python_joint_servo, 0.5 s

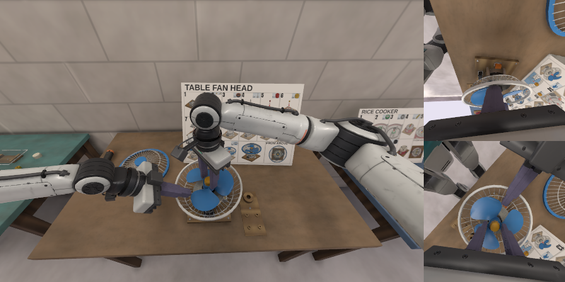R joints 79 13 -79 97 81 -100 136, 410 -3 158, -1 0 -100, 81 59 -1, 41. L joints 86 60 -110 128 76 -31 -4, 386 75 117, 20 -64 -74, 95 30 0, 0. Torso joints 398. Base. Camera 153 -3 572, 73 -3 -68, -4 -100 0
right.servo_j([1.384, 0.230, -1.377, 1.696, 1.412, -1.744, 2.378])
right.gripper.move(0.041)
left.servo_j([1.505, 1.051, -1.924, 2.228, 1.332, -0.541, -0.071])
left.gripper.move(0.000)
torso.move(0.398)
base.move(0.000, 0.000, 0.000)

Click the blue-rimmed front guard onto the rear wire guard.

right.servo_j([1.534, 0.443, -1.381, 1.857, 1.591, -1.749, 2.330])
left.servo_j([1.675, 1.238, -1.860, 2.285, 1.547, -0.779, -0.129])
left.gripper.move(0.040)
torso.move(0.394)
